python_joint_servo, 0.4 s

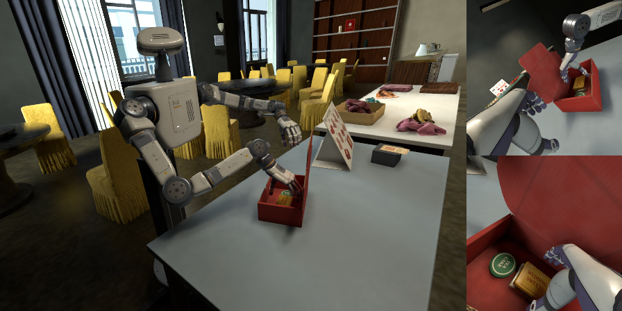R joints 43 14 -54 94 16 -82 46, 585 -7 65, 0 0 -100, 99 15 0, 91, tips 15 -6 124, 21 100 125, 4 100 125, -12 101 122, -28 100 105. L joints 21 70 -26 114 90 -39 -24, 519 261 171, 25 -25 -94, -65 68 -35, 62, tips 15 -8 125, 21 -85 125, 4 -85 125, -13 -86 122, -28 -88 109. Torso joints 694. Base. Camera 830 -784 597, -47 79 -40, 87 48 -8
right.servo_j([0.743, 0.239, -0.939, 1.639, 0.279, -1.435, 0.806])
right.gripper.move(0.091)
right.move_thumb(0.015, -0.006, 0.124)
right.move_index(0.021, 0.100, 0.125)
right.move_middle(0.004, 0.100, 0.125)
right.move_ring(-0.012, 0.101, 0.122)
right.move_little(-0.028, 0.100, 0.105)
left.servo_j([0.360, 1.214, -0.455, 1.988, 1.577, -0.680, -0.417])
left.gripper.move(0.062)
left.move_thumb(0.015, -0.008, 0.125)
left.move_index(0.021, -0.085, 0.125)
left.move_middle(0.004, -0.085, 0.125)
left.move_ring(-0.013, -0.086, 0.122)
left.move_little(-0.028, -0.088, 0.109)
torso.move(0.694)
base.move(0.000, 0.000, 0.000)

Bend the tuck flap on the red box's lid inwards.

right.servo_j([0.828, 0.234, -0.906, 1.728, 0.328, -1.572, 0.803])
right.move_middle(0.004, 0.099, 0.125)
left.servo_j([0.362, 1.216, -0.454, 1.990, 1.577, -0.682, -0.414])
left.gripper.move(0.061)
left.move_index(0.021, -0.084, 0.126)
torso.move(0.693)
